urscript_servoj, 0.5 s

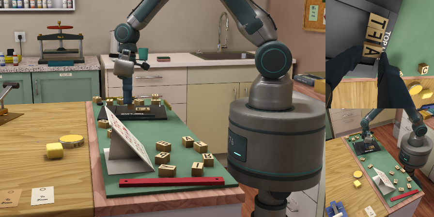R joints 29 31 106 15 46 -25, 510 -209 80, 5 18 -98, 24 95 19, 38. Torso joints 221. Base. Camera 817 1267 429, -28 -93 -24, -96 29 0
servoj([0.4990, 0.5466, 1.8488, 0.2596, 0.8032, -0.4412])
rq_move(148)
set_torso([0.221])
set_base([0.000, 0.000, 0.0000])

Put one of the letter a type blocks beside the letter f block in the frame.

servoj([0.4970, 0.5860, 1.8716, 0.2767, 0.7427, -0.4625])
rq_move(157)
set_base([0.000, 0.000, -0.0001])
